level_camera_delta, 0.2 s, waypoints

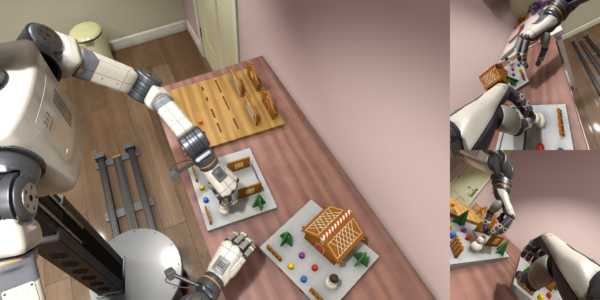R -33 959 360, 38 74 56, 43 -67 61, 30, tips 15 24 124, 21 69 126, 4 69 125, -12 70 122, -27 72 109. L -76 965 508, 0 100 0, -74 0 67, 9, tips 15 -32 125, 25 -55 126, 6 -58 125, -10 -42 58, -22 -41 53. Base. Camera 1070, -6 81 59, 100 7 0

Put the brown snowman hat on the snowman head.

R500500500500500500501t500500500i500500500m500500500r500501500l500500500 L499506501500500500491t502490498i498507497m500502500r500500500l500500500 B500500500
